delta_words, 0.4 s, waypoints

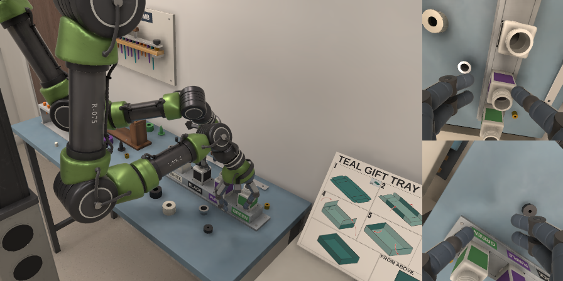R 91 681 801, 0 100 -1, -100 0 -1, 43, tips 0 -31 145, 12 30 146, -12 30 146. L 14 644 972, 5 100 -6, 59 2 81, 44, tips 0 31 146, 12 -30 146, -12 -30 147. Base. Camera 804, 1 50 86, 100 -3 0

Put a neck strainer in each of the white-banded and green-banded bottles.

R left 85 down 64 away 92 ccw 14 tipleft 1 open 1t500500500i500500500m500500500 L left 130 down 12 away 80 tipaway 1 ccw 19 tipleft 1t500500500i500499500m500500500 B500500500
